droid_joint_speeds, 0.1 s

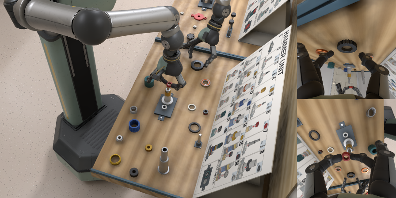R joints 109 3 -112 96 -67 17 -5, 478 37 932, -1 0 -100, -99 -13 1, 17, tips 0 -19 129, 23 78 145, 0 15 130, -23 83 143. L joints 98 76 -123 109 -47 21 -57, 429 307 837, 1 -54 -84, 100 1 1, 65, tips 0 42 145, 23 -101 130, 0 -41 147, -23 -101 130. Torso joints 718. Camera 1014 -663 1945, -42 46 -78, 74 67 0

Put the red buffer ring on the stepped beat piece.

[0.00, -0.04, 0.03, 0.00, -0.02, 0.01, 0.04, 0.98, 0.000, 0.000, 0.000, 0.000, 0.000, 0.000, 0.000, 0.000, 0.000, 0.000, 0.000, 0.000, 0.00, 0.00, 0.00, 0.00, 0.00, 0.00, 0.00, 0.48, 0.000, 0.000, 0.000, 0.000, 0.000, 0.000, 0.000, 0.000, 0.000, 0.000, 0.000, 0.000, 0.000]
